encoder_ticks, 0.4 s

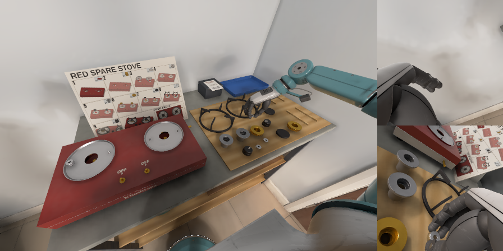R joints 85 83 -77 82 123 -71 -69, 471 -475 892, 0 -1 -100, 48 87 -1, 11, tips 15 32 124, 25 57 125, 6 60 125. L joints 133 80 -111 94 76 -69 34, 543 513 1007, 0 0 -100, -95 -31 0, 96, tips 15 12 123, 24 -102 126, 6 -107 125. Torso joints 221. Base. Head -23 46. Camera 179 -31 1276, 64 -27 -72, -39 -92 0
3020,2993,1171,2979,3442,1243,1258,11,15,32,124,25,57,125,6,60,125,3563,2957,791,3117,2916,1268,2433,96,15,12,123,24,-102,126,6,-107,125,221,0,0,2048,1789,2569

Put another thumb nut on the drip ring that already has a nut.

3047,2973,1212,3163,3369,1272,1463,0,16,41,122,23,53,124,6,56,124,3563,2957,791,3118,2916,1268,2433,96,15,12,123,24,-106,124,7,-107,125,221,0,0,2048,1790,2569
